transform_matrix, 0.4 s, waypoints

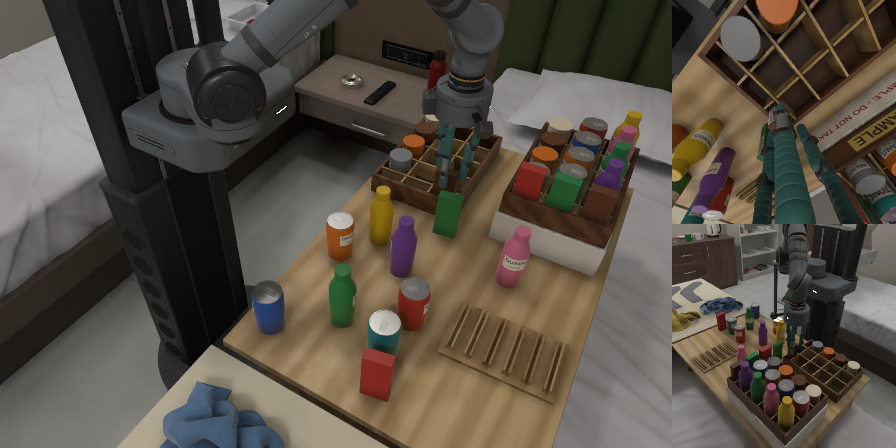R 466 247 899, 0 0 -100, -1 100 0, 42. Base. Camera 719 -603 1562, -38 62 -69, 85 53 0
matrix: -1.000 -0.006 0.000 0.466 -0.006 1.000 0.001 0.247 0.000 0.001 -1.000 0.899; gripper: 0.042
base: 0.000 0.000 0.000

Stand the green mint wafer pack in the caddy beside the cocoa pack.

matrix: -0.999 0.055 0.001 0.467 0.055 0.999 0.001 0.246 -0.001 0.001 -1.000 0.929
